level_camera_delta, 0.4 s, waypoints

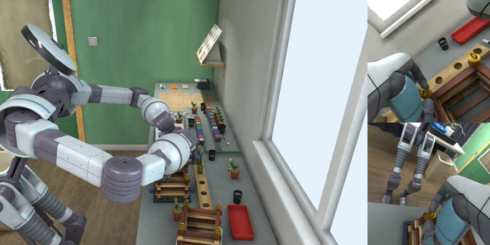R -86 858 1210, 0 100 -1, -91 0 41, 9, tips 24 37 134, 26 79 135, 9 55 93. L 39 858 1345, 0 100 0, -100 0 6, 10, tips 24 -36 134, 26 -78 135, 9 -54 92. Base. Camera 976, 1 42 91, 100 -3 0

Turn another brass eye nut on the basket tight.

R502501499500579500491t503516492i503485492m500499495 L502500498500569500490t502483492i503515492m500500496 B500500500
